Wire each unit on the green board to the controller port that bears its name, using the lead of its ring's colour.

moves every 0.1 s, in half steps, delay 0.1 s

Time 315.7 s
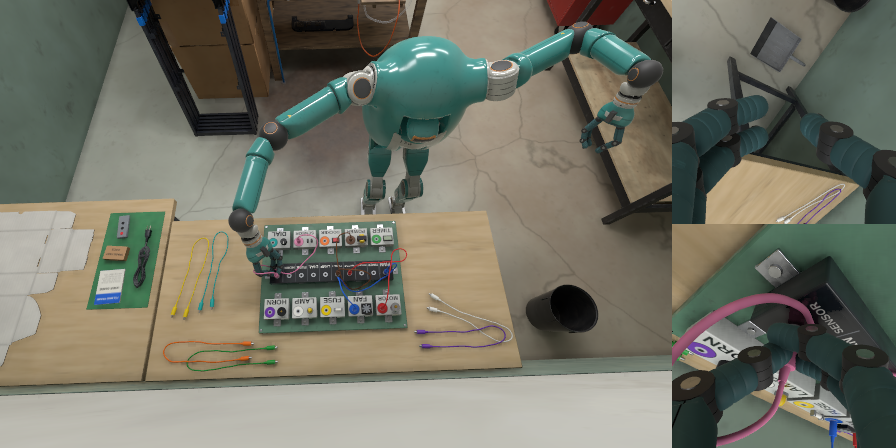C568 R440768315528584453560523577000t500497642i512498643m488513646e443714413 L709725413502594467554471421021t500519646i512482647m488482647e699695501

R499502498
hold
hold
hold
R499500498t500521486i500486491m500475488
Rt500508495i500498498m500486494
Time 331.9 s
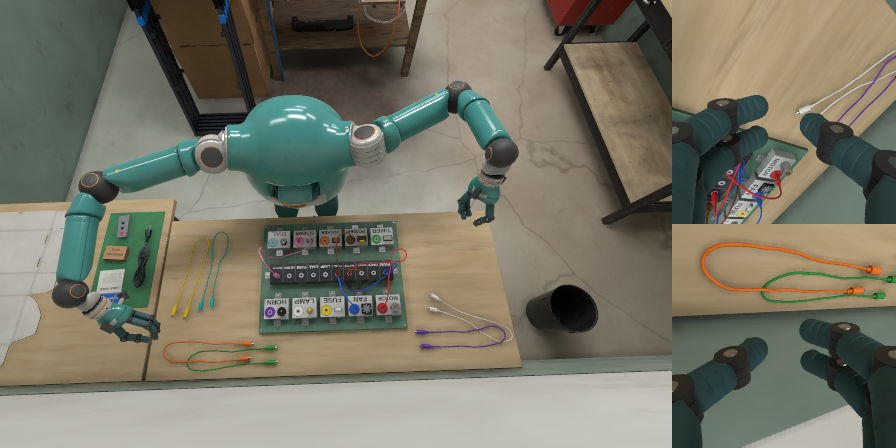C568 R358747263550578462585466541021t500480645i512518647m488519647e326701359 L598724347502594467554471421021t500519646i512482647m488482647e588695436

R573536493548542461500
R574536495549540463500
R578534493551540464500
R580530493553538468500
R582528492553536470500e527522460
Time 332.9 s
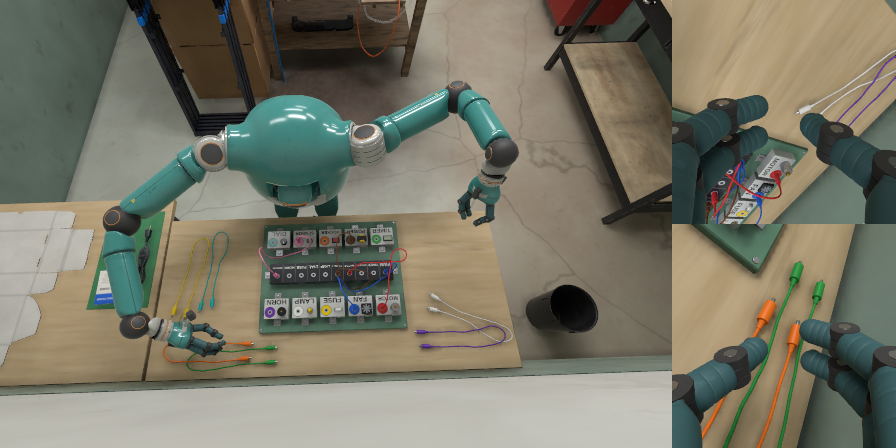C568 R406763260577562487535441427021t500480645i512518647m488519647e340715338 L598724347502594467554471421021t500519646i512482647m488482647e588695436

R547530495524514490500e525522479
R531538498515508493500e520524483
R518536498508504497500
R510522499
hold
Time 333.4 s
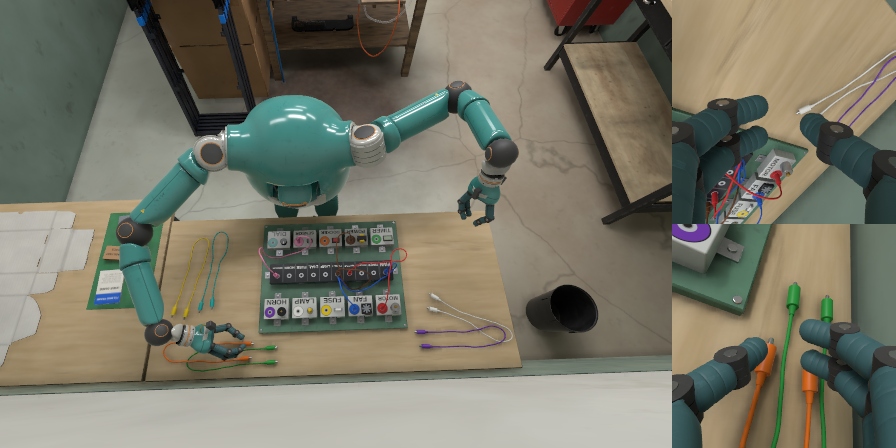C568 R417770259581558491522456413021t500480645i512518647m488519647e346721333 L598724347502594467554471421021t500519646i512482647m488482647e588695436

hold
hold
R496520501
R493538504
R495540504
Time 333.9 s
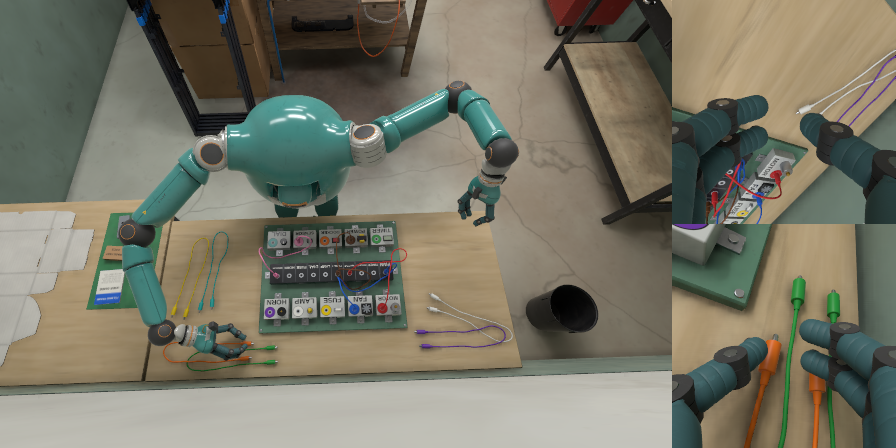C568 R418775259581558491521457413021t500480645i512518647m488519647e347723333 L598724347502594467554471421021t500519646i512482647m488482647e588695436

R498532501
R500526500
R499526503
R498526501t500501502i500495500m500495500
hold
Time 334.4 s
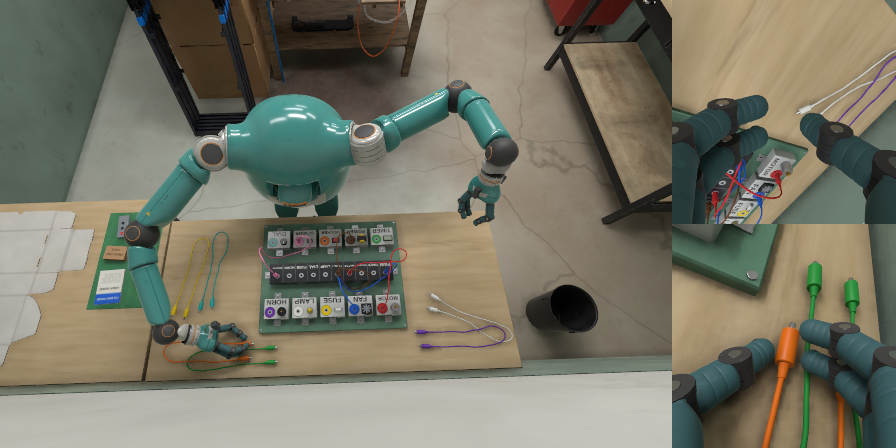C568 R417780260581557491521456413015t500486643i512518647m488519647e348727333 L598724348502594467554471421021t500519646i512482647m488482647e588695436

Rt500499503i500495500m500495500
Ri500495500m500499500
Rt500493503i500495500
Ri500495500
Ri500494500
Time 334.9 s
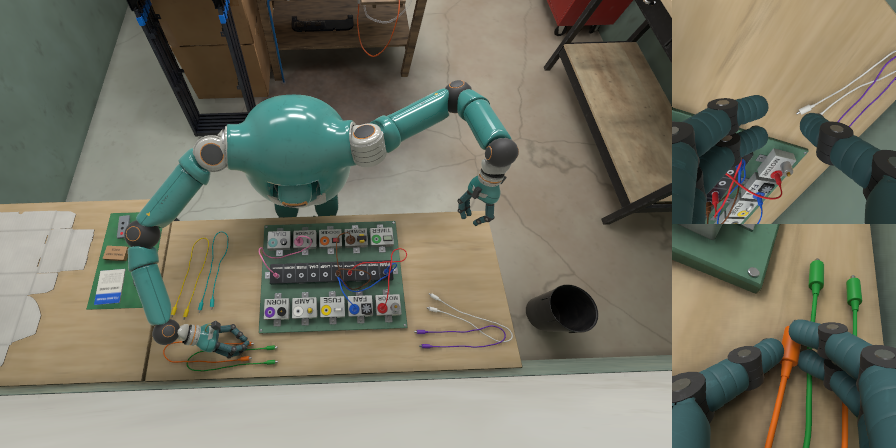C568 R417780260581557491521456413005t500491643i512511647m488516647e348727333 L598724348502594467554471421021t500519646i512482647m488482647e588695436

Ri500494500
Rt500498501i500497498m500495498
Rt500507498i500492495m500487495
Rt500515493i500487492m500481492
Rt500515493i500487493m500480492
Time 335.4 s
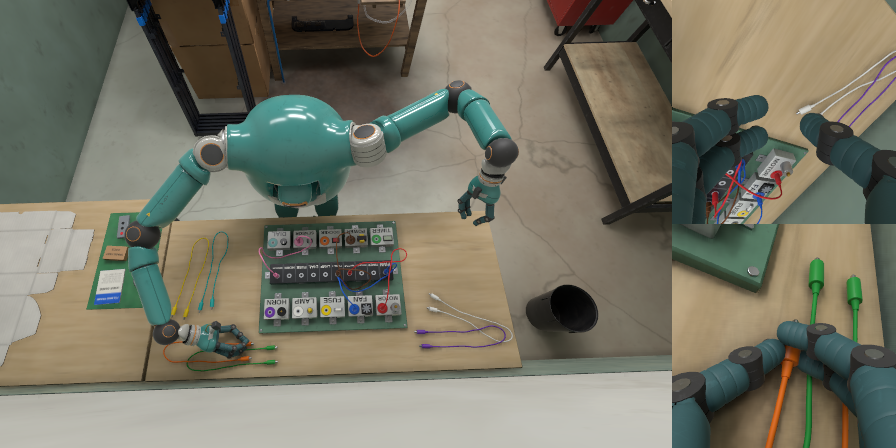C568 R418781260581558491521456413000t500493642i512503644m488515647e348727333 L598724348502594467554471421021t500519646i512482647m488482647e588695436

R497502499
R497480499
R499458496t500514493
R499446498t500509496i500495498m500484494
R501460502t500503499i500499500m500489496e492472501
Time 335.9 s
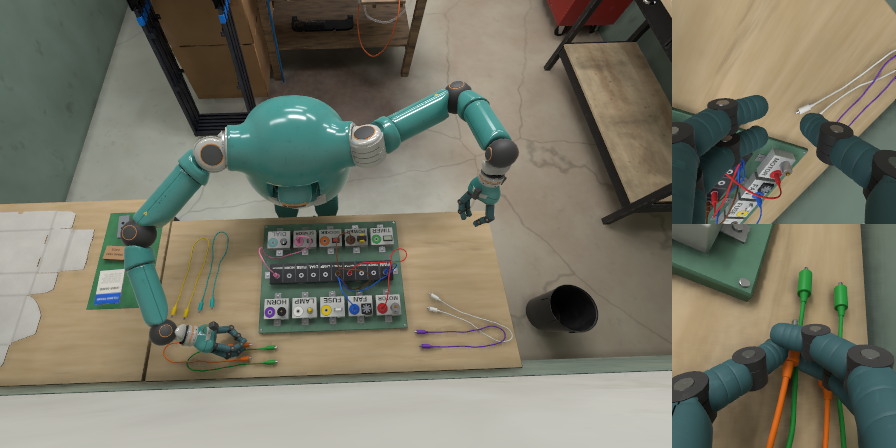C568 R417775259581558490521456413000t500494642i512500643m488515647e347725333 L598724347502594467554471421021t500519646i512482647m488482647e588695436

R500480500i500500501
Rt500503499i500499500m500490496
Rt500505498m500489496
hold
R500490500
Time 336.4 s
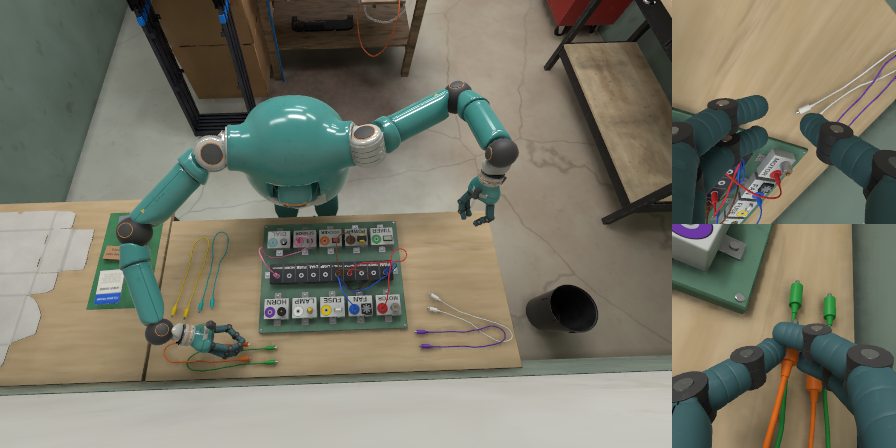C568 R417771259581558491521456413000t500492643i512501644m488515647e346721333 L598724347502594467554471421021t500519646i512482647m488482647e588695436

R500474500
R500454500
R500436500
R500424500
R498424501e492458503
